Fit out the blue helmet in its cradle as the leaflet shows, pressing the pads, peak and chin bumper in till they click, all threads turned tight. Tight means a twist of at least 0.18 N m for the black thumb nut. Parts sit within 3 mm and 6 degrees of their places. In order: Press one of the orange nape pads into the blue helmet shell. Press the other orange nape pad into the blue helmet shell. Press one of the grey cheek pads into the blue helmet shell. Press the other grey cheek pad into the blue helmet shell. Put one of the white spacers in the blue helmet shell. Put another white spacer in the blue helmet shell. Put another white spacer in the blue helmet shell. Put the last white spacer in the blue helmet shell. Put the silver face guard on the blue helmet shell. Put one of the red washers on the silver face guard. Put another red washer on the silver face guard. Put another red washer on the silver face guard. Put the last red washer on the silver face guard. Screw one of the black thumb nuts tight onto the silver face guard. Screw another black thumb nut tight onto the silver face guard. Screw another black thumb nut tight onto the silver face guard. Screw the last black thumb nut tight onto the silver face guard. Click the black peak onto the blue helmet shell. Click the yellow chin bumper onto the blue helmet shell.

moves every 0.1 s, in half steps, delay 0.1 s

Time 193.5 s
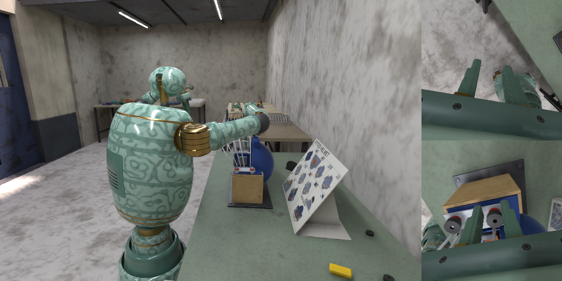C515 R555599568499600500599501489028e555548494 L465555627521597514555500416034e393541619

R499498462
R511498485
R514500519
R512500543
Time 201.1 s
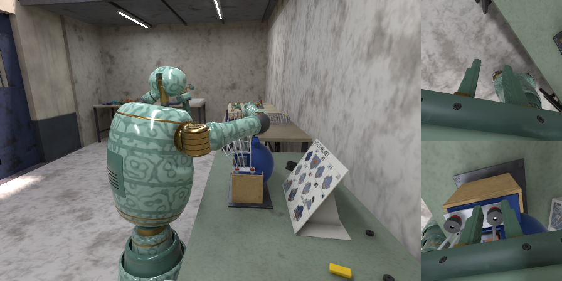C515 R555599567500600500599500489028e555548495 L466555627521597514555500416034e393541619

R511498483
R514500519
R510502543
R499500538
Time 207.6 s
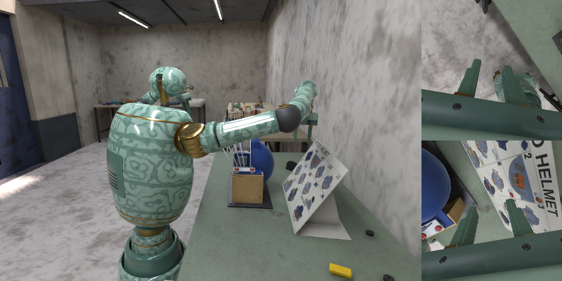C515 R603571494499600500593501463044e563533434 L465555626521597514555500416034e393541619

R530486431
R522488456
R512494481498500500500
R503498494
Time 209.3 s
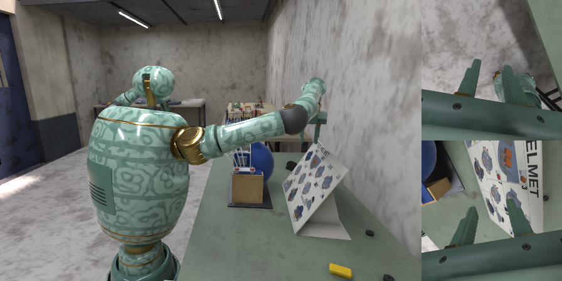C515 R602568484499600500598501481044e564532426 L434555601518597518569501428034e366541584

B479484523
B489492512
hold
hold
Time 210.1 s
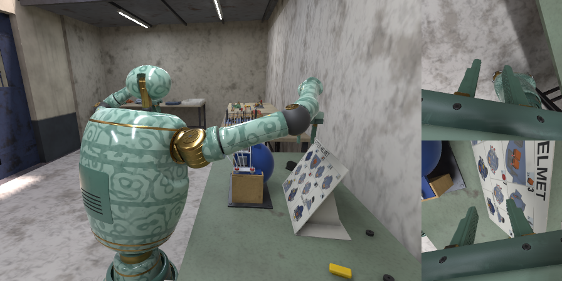C515 R600568485499600500599501487044e565532424 L425555592517597519573501432034e357541568

R503508484
R503518462
R498528432
R492534410
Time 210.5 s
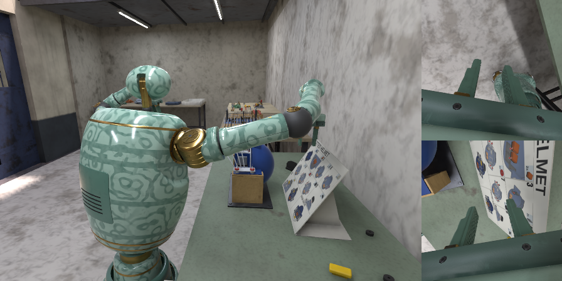C515 R600571480499600500599501487044e566534421 L425555592517597519573500432034e357541568

R483536397
R477534398
R475532396
R475530396
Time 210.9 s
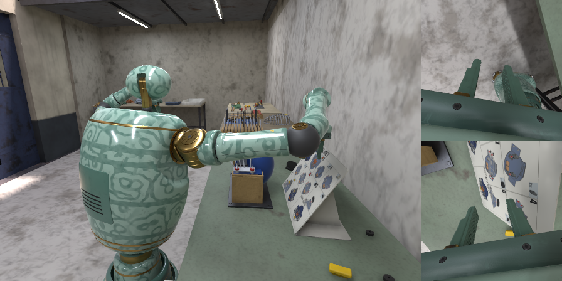C515 R596578459500600500599500487044e563542401 L425555592517597519573500432034e357541568

R479532395
R485534397
R497538396
R511540397498498500500e455538442
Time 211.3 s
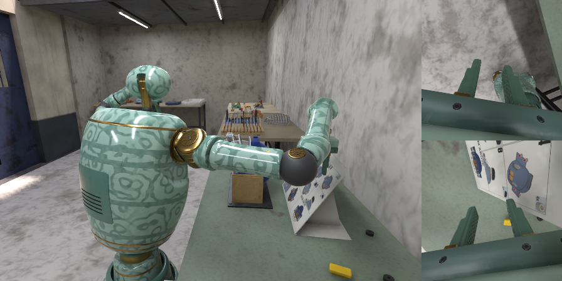C515 R593585438500600501599501487044e555555384 L425555592517597519573500432034e357541568

R527542399e460518451
R540542404
R553544415
R563544422
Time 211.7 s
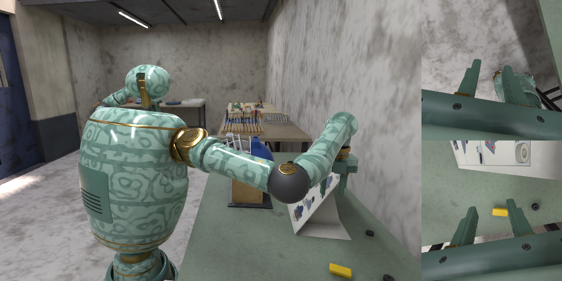C515 R599594417499600500599501488044e547560374 L425555592517597519573500432034e356541567

R567546424
R567548424e509486505
R566550426
R564554426
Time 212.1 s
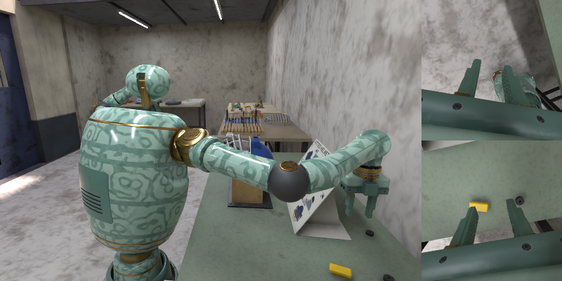C515 R613604401499600500599501488044e547559373 L425555592517597519573500432034e356541567

R556560429500498498500
R548568431
R537578446
R527582461
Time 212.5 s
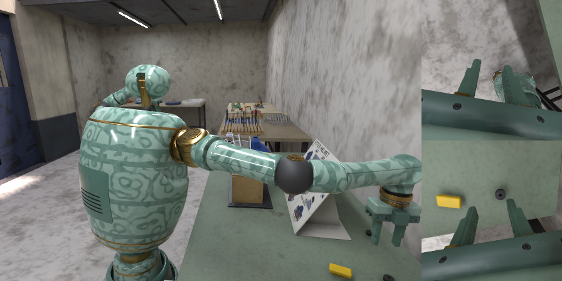C515 R624619386498600501599502489044e553557381 L425555592517597519573500432034e356541567

R514566481
R507544491
R504522498
R502506500500500498500
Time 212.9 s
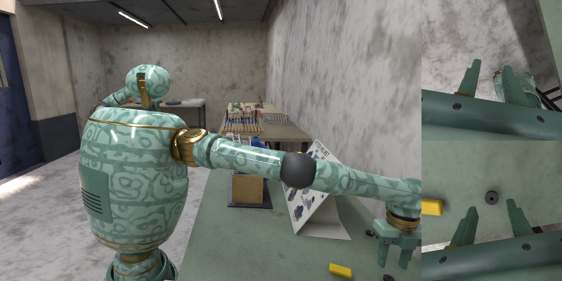C515 R626630383499600500599501489044e556557385 L425555592517597519573500432034e356541567

hold
hold
R498516500
R496532498
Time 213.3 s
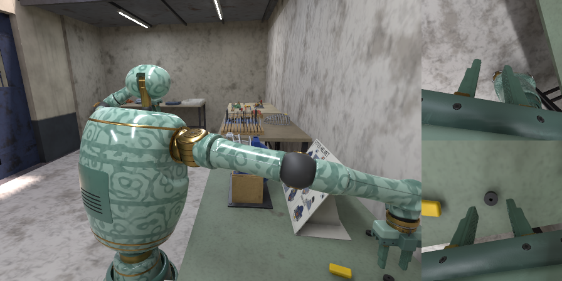C515 R626631383500600500599500489044e556557385 L425555592517597519573500432034e356541567

R498542496
R500542498
R500536500e507510515
R500524500e503510508
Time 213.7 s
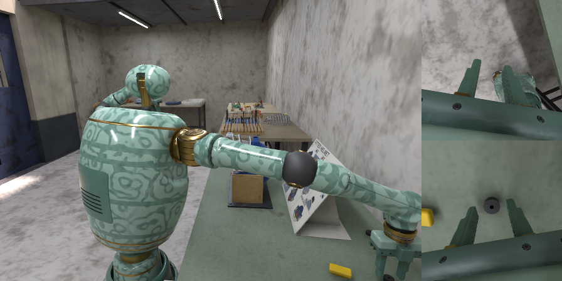C515 R625639383500600500599500489044e558558388 L425555592517597519573501432034e356541567

R500510500e500506502
R500502500
hold
R500500500500500498460
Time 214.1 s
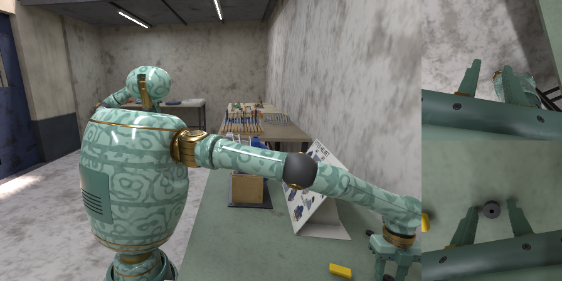C515 R625641383500600500599500489044e558559389 L425555592517597519573500432034e357541568

R500500500500500498460
R500500500500500500461
hold
hold
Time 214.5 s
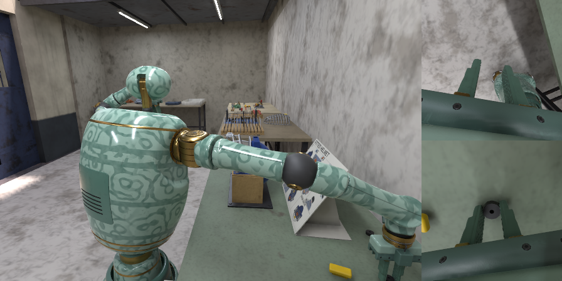C515 R625641383500600500599500489025e558559388 L425555592517597519573500432034e357541568

hold
hold
R500480500
R500454500
R498422500
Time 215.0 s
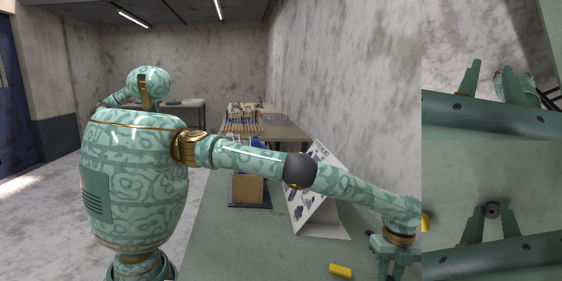C515 R625638383500600500599500489025e557559386 L425555592517597519573501432034e357541568

R496400500
R489392509500500502500
R480394520
R462408542
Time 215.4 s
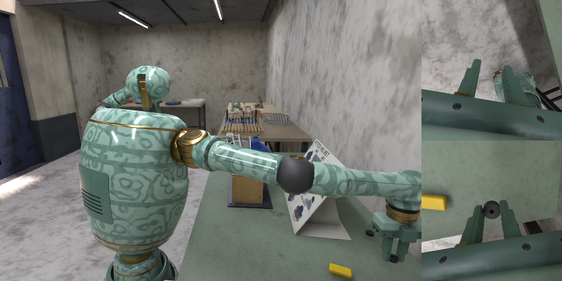C515 R625621384500600501599500489025e552558380 L425555592517597519573501432034e357541568

R445426559500500500500
R434442572
R429452579
R427462583
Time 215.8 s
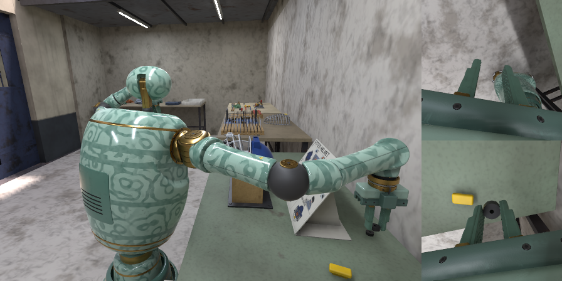C515 R615604395501600500599499489025e546558372 L425555592517597519573501432034e357541568

R425468585e491504491
R423472587e496508496
R421474587e502504502
R421476587e509502507
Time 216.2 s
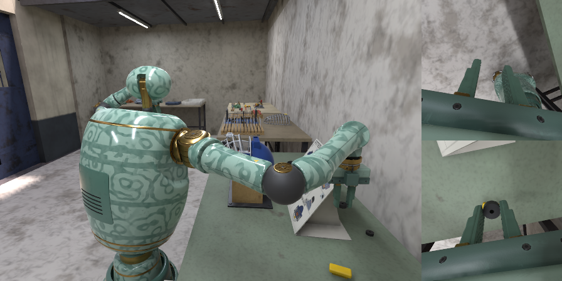C515 R598596414501600500599499489025e543559370 L425555592517597519573501432034e357541568

R423478587
R423478587
R423478587
R421476587
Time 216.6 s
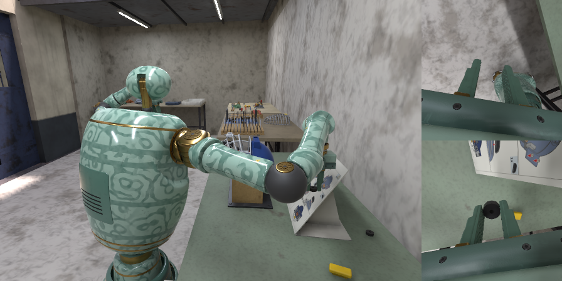C515 R582591432501600500599499488025e547558373 L425555592517597519573501432034e357541568

R422476589
R424476589500498504500
R426476589
R428476589
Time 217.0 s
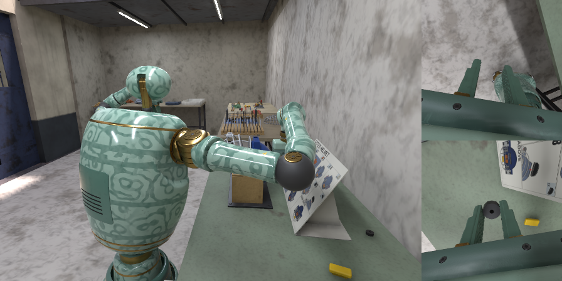C515 R569587448501600500599499489025e553555380 L425555592517597519573501432034e357541568

R428476591
R428482593e542460591
R428488595e537458599 Le498496496
R426494593
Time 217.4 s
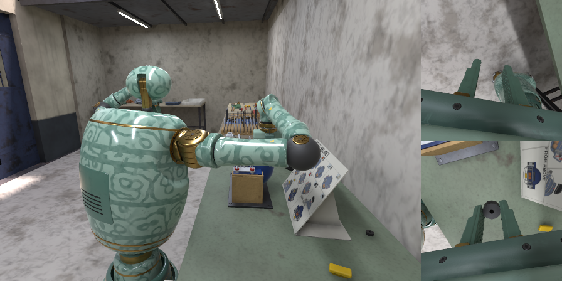C515 R553582469501600500599499489025e564545402 L425555592517597519573501432034e356540567

R426500591
R426504593
R428512591
R439536576
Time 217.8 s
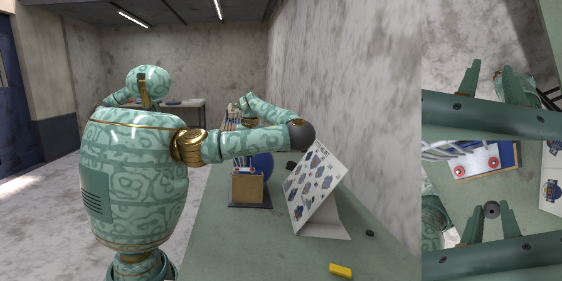C515 R540581485501600500599499489025e567542420 L425555592517597519573501432034e356540567

R455556554
R475558530
R489548511
R496526500
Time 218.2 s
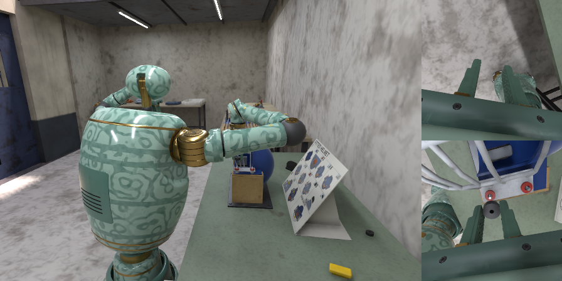C515 R530591497500600500599500489025e568546436 L425555592517597519573501432034e356540567

R498510498
hold
hold
R500504500
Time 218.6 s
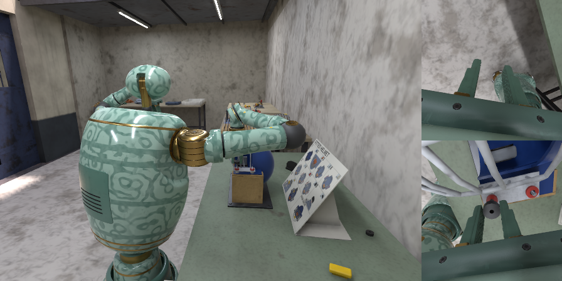C515 R530594497500600500599500489025e568547436 L425555592517597519573500432034e356540567

R500506502
R500508502498502500500
R500510500
R500514500
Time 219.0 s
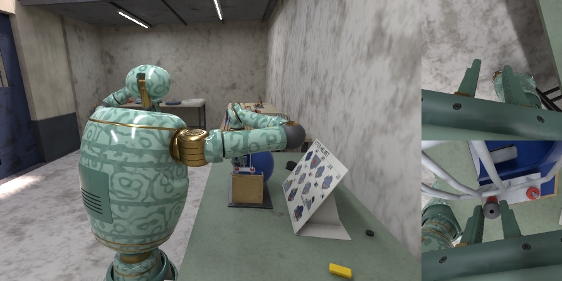C515 R530595497500600499599500488025e568548436 L425555592517597519573500432034e356540567

R500514500
R500512500
R500508500e502498498
R500504500
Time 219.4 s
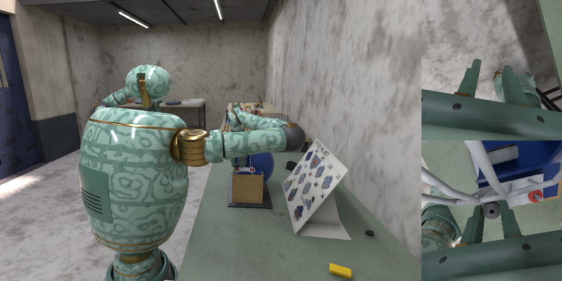C515 R530598497500600499599500488025e568549436 L425555592517597519573500432034e356540567

hold
hold
hold
R499504486500500502510
R498506476500500502503
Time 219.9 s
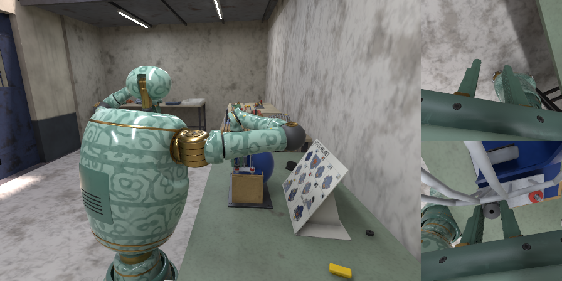C515 R530598497500600499599500488026e568549435 L425555592517597519573500432034e357541567

R502504478
R508500495
R510500523
R508500543
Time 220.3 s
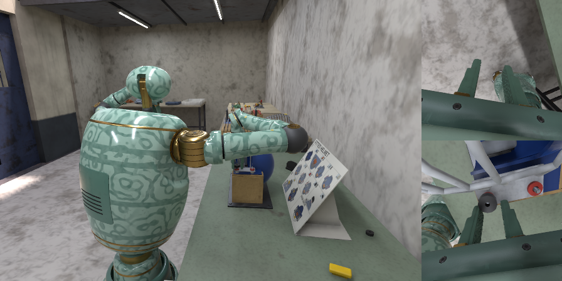C515 R531599494499600499599501488028e568549432 L425555592517597519573500432034e357541567

R499500538
R489500515502500498500
R484500479
R488498457
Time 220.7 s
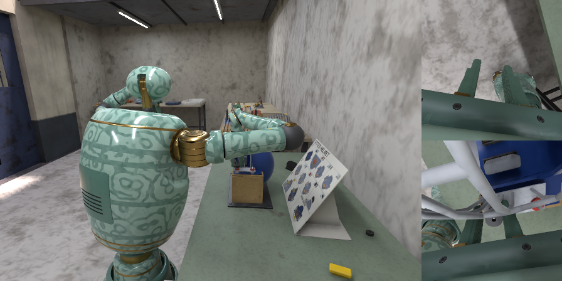C515 R530599500499600499599501489028e568549438 L425555592517597519573501432034e357541568

R500500460
R511500485
R514500519
R510500543
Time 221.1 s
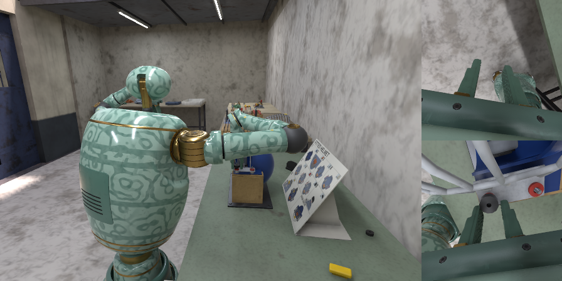C515 R530599494500600500599500489028e568549433 L425555592517597519573500432034e357541567

R499500538
R489500515
R484498479
R488498457
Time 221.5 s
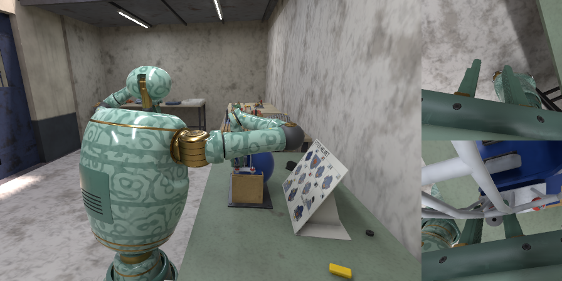C515 R530599500499600499599501489028e568549438 L425555592517597519573500432034e357541568

R500498460
R511498485
R514500519
R510502543
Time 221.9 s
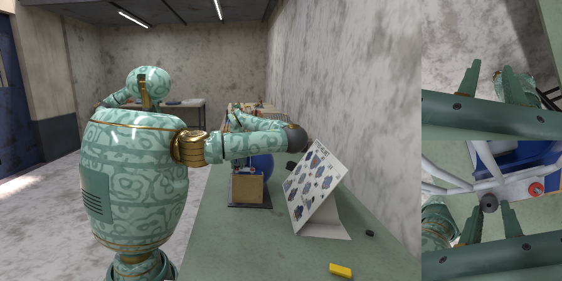C515 R531599494499600500599501489028e568549434 L425555592517597519573500432034e356541567

R499500538
R489500513
R484498479
R488500457
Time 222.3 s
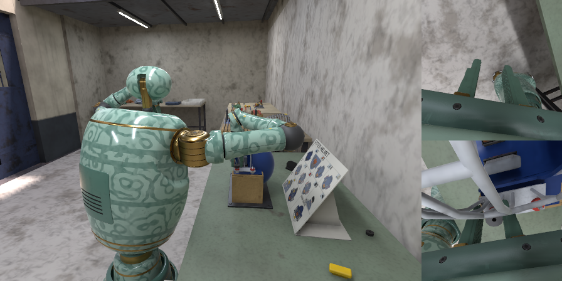C515 R530599500499600500599500489029e568549437 L425555592517597519573500432034e357541568

R501500462
R511500483
R516500519
R510500541
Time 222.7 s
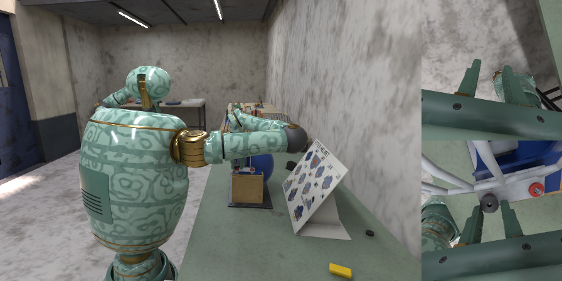C515 R531599494499600500599501489029e568549434 L425555592517597519573500432034e356541567

R499500538
R487500515
R484500479
R488498457
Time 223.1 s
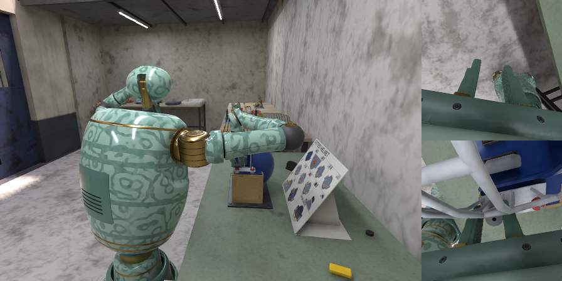C515 R530599500499600499599501489028e568549438 L425555592517597519573500432034e357541568

R501498462
R511498485
R514500519
R510502541
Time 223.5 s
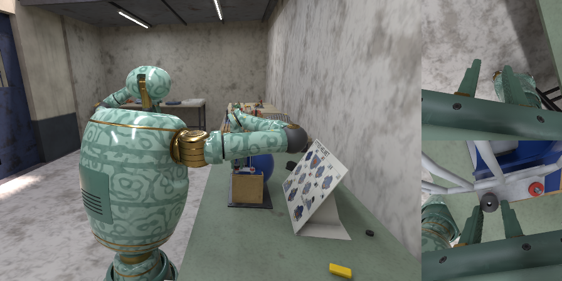C515 R530599494500600500599500489028e568550433 L425555592517597519573500432034e357541567

R499500538
R487500513
R484500479
R490500457
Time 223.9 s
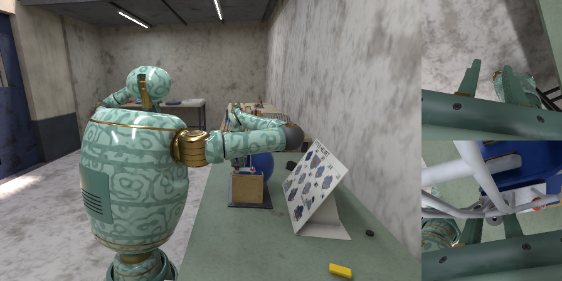C515 R530599500499600499599501489028e568549438 L425555592517597519573500432034e357541568

R501500462
R511500485
R516500519
R510500541
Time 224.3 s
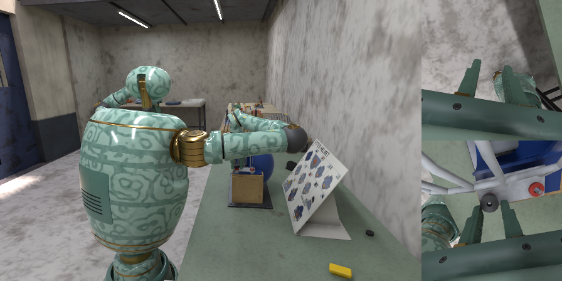C515 R531599494499600500599501489029e568550434 L425555592517597519573500432034e356541567

R499500538
R487500515
R484498479
R490498457
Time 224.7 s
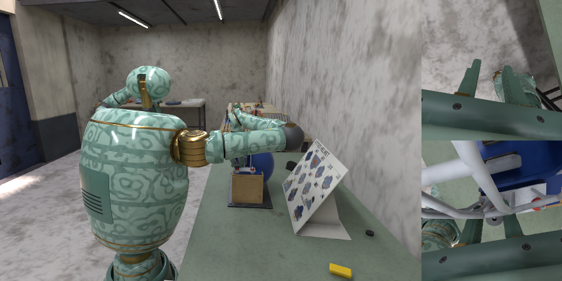C515 R530599500499600499599501489028e568550438 L425555592517597519573500432034e357541568

R500498460
R511498485
R514500521
R510502543
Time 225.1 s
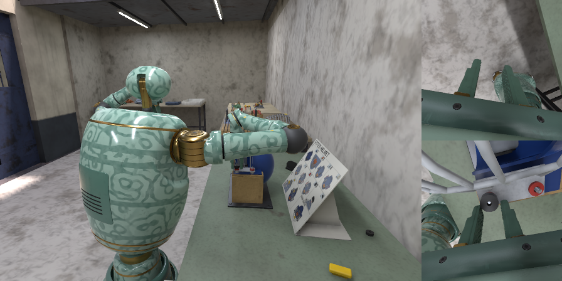C515 R530599494499600500599500489028e568550433 L425555592517597519573500432034e357541567

R499500536
R489500515
R484500479
R488500457
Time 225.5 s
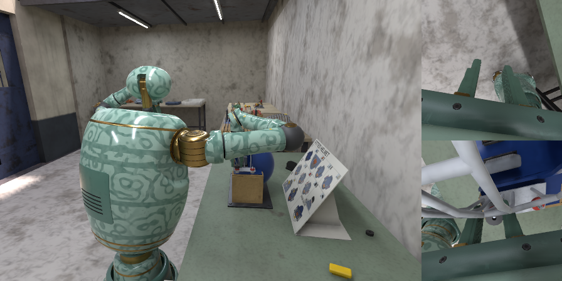C515 R530599500499600499599501489028e568550438 L425555592517597519573500432034e357541568

R498500460
R511498485
R514498519
R510500541
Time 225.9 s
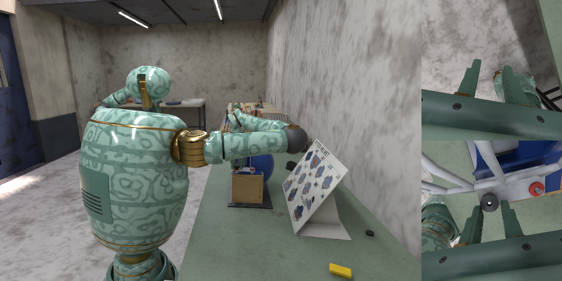C515 R530599494500600500599500489028e568550433 L425555592517597519573500432034e357541567

R497500536
R489500515
R484500479
R490500457
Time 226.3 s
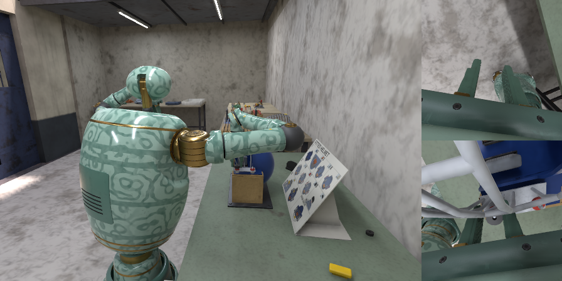C515 R530599500499600499599501489028e568550438 L425555592517597519573500432034e357541568

R498500460
R511498485
R514498521
R510500541
